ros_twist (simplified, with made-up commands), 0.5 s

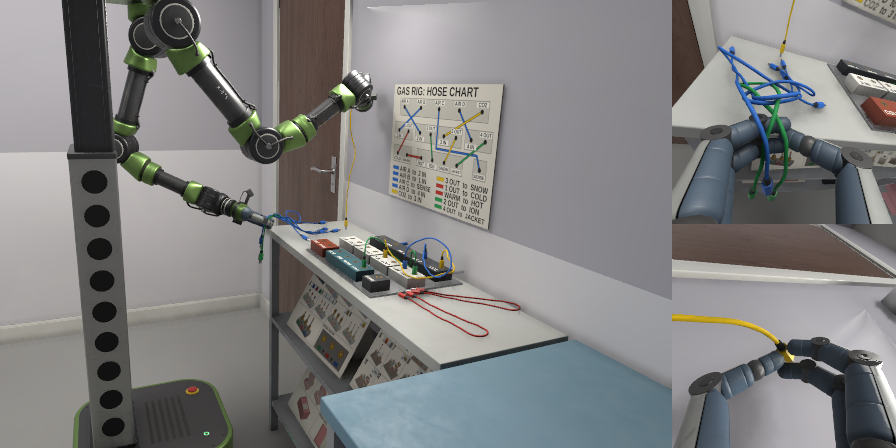R 747 9 1366, 50 79 34, -28 -22 93, 0, tips 0 -9 131, 12 12 132, -12 0 128. L 427 39 890, 90 -17 -40, -10 -98 19, 0, tips 0 4 129, 12 -2 131, -12 -3 130. Base. Camera -108 -1627 1334, 41 88 -24, 91 -41 3

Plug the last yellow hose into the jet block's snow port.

right_twist: {linear: {x: 0.000, y: 0.000, z: 0.000}, angular: {x: 0.00, y: 0.00, z: 0.00}}
right_gripper: {position: 0.000}
right_thumb: {thumb_x: 0.000, thumb_y: 0.000, thumb_z: 0.000}
right_index: {index_x: 0.000, index_y: 0.000, index_z: 0.000}
right_middle: {middle_x: 0.000, middle_y: 0.000, middle_z: 0.000}
left_twist: {linear: {x: 0.000, y: 0.000, z: 0.000}, angular: {x: 0.00, y: 0.00, z: 0.00}}
left_gripper: {position: 0.000}
left_thumb: {thumb_x: 0.000, thumb_y: 0.000, thumb_z: 0.000}
left_index: {index_x: 0.000, index_y: 0.000, index_z: 0.000}
left_middle: {middle_x: 0.000, middle_y: 0.000, middle_z: 0.000}
cmd_vel: {linear: {x: 0.000, y: 0.000}, angular: {z: 0.000}}
